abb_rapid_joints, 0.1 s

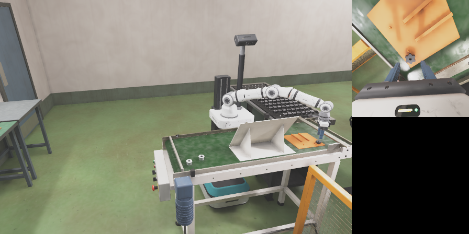R joints -37 64 38 0 77 -22, 660 446 78, 1 1 -100, -86 51 0, 55. Torso joints 580. Base. Camera 1935 -857 932, -90 17 -41, 20 98 -3
MoveAbsJ [-36.6,64.0,38.0,0.1,77.4,-22.4], vmax, fine, tool0;
g_MoveTo 55.4;
Set_torso [580.0];
Set_base [0.0,0.0,0.0];

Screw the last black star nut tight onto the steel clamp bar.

MoveAbsJ [-36.6,64.7,39.3,0.1,75.6,-22.5], vmax, fine, tool0;
g_MoveTo 45.4;
Set_base [0.1,0.0,0.0];
